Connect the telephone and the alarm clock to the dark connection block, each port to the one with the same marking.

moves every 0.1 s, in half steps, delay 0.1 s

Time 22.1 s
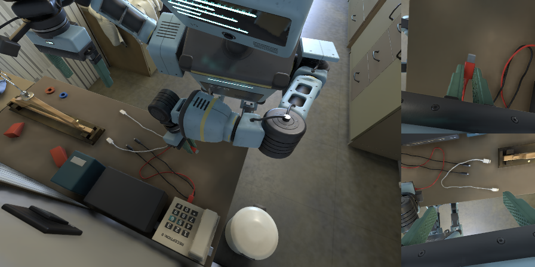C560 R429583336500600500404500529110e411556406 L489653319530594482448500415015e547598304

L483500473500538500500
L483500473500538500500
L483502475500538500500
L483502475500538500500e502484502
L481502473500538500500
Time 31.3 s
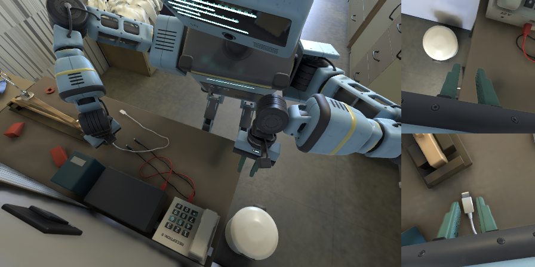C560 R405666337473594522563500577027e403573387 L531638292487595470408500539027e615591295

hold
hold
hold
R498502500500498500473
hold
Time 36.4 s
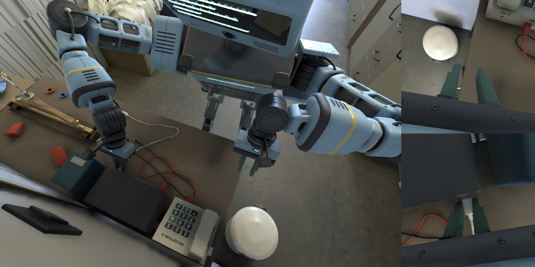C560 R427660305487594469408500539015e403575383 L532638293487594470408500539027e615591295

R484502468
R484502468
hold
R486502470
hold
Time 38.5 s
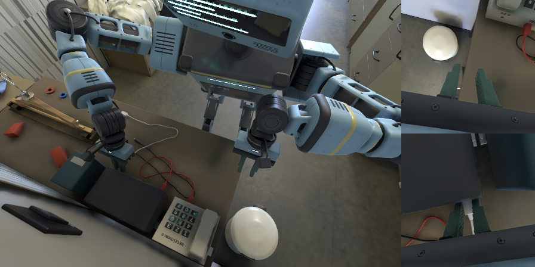C560 R426660303486594468408500539015e403575383 L531638292487595470408500539027e615591295

R500500502500500500512
hold
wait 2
R500498500
R501482506502504500500
R504464511502508500500
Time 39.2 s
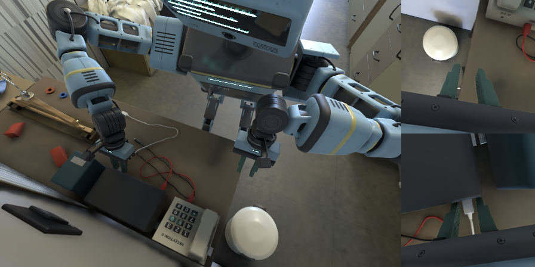C560 R426660304486594468408500539027e403575383 L531638292487595470408500539027e615591295

R504462511500518500500
R502472510500528500500
R501480508500534500500
R499482506500536500500
R500486510500538500500e507494493
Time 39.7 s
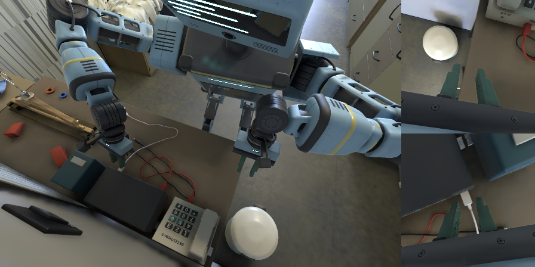C560 R427652306481594472417500556027e406569385 L531638292487595470408500539027e615591295

R500490512500538500496e499506494
R498494513500536500500e499504494
R499496515500536500500e501502494
R499496516500536500500e497508493
R499498516500536500500e499506492
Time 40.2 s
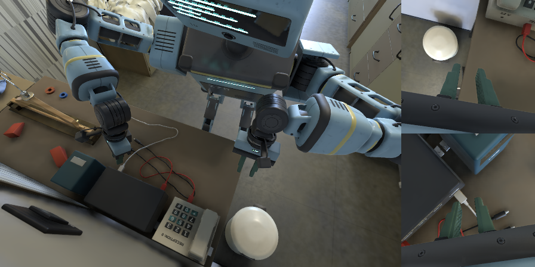C560 R427649310472594480442500582023e407569383 L531638292487594470408500539027e615591295

R497500517500536500500e505498493
R497502519500536500500e507496493
R497502519500536502500e501502494
R500504520500536500500e495514493
R500504520500536500500e495512495
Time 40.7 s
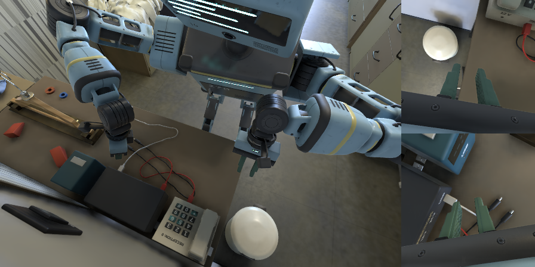C560 R426649315467594491474500596023e407570381 L531638292487595470408500539027e615591295

R498504521500536500500
R500504520500536500500
R500504520500536500500
R498504521500536500500
R498504521500536500500
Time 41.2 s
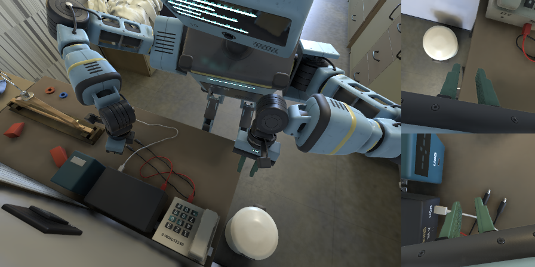C560 R426650320466594503508500600023e407571380 L531638292487595470408500539027e615591295

R500504520500536500500
R500504520500536500500
R500504520500536500500
R500504520500536500500
R501502518500532500500
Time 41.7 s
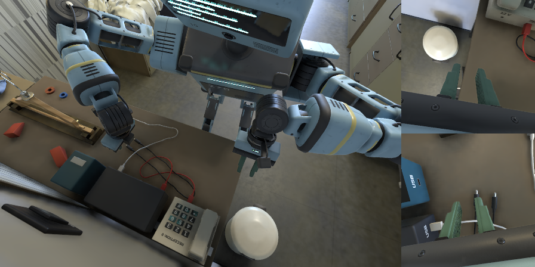C560 R426651326469594514542500591023e407570380 L531638292487595470408500539027e615591295

R501502516500528500500
R500502510500518502500
R501502504500508500500
R500500500
hold
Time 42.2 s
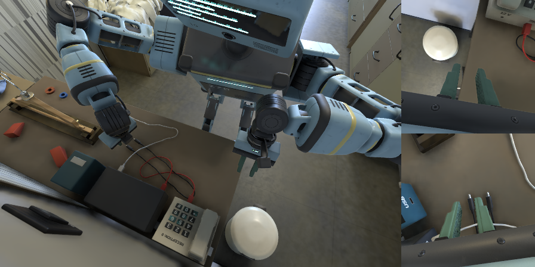C560 R426652329473594521560500580023e407570380 L531638292487595470408500539027e615591295

hold
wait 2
R500500498
hold
hold
R506526499e486532488
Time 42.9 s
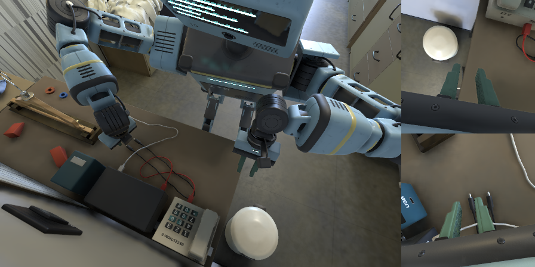C560 R426652329473594520560500580023e407570380 L531638292487595470408500539027e615591295

R510550498e483546477
R506554499500502500500e494532477
R506542497e500518480
R504534499
R502528500500500500500
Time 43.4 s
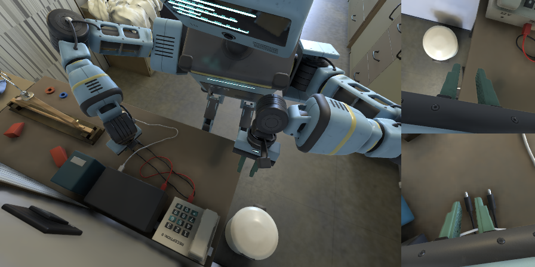C560 R427663329473594521561500579023e405577376 L531638292487594470408500539027e615591295

R500518500
hold
hold
hold
R500504500
R500506500500502500500
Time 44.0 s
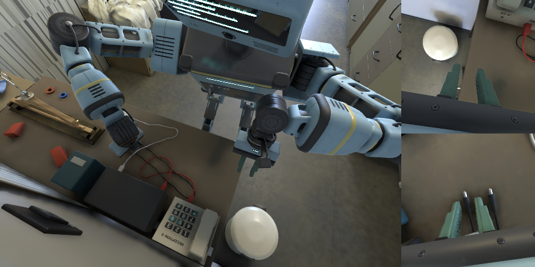C560 R427666329473594521561500579023e405578374 L531638292487595470408500539027e615591295

hold
hold
R500502500500500500477
hold
hold
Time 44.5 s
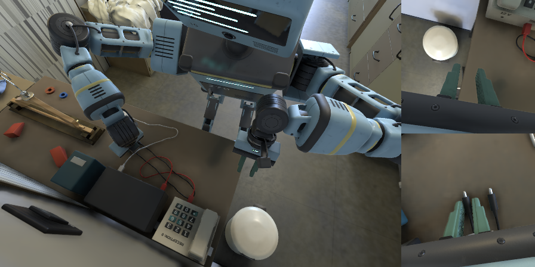C560 R428667329473594521561500579011e405579374 L531638292487595470408500539027e615591295

hold
R498500500
R500484500500496500500
R500466498500488500500
R503460493500476500500
R502466491500466500500
